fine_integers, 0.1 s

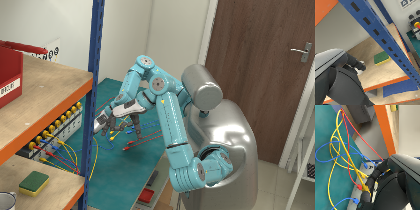R 583 -119 929, 39 -38 -84, 68 73 -1, 2, tips 17 34 106, 19 57 108, 7 45 62. L 475 299 1210, 0 0 -100, -100 0 0, 72, tips 15 12 123, 16 -105 124, 6 -44 74. Base. Camera 565 1471 1938, -14 -88 -46, -99 9 14
58343,-11898,92921,9521,24191,-2939,171,1715,3447,10607,1931,5692,10784,674,4543,6239,47482,29920,121043,-22207,22212,-42,7188,1521,1230,12299,1554,-10536,12380,610,-4381,7432,0,0,0

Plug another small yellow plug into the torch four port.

62263,-13088,92628,6878,24950,-2116,0,2014,5447,9408,2325,3694,9385,676,4541,6248,47519,29923,121012,-22210,22211,-26,7199,1517,1199,12309,1587,-10566,12422,613,-4380,7420,9,15,-1
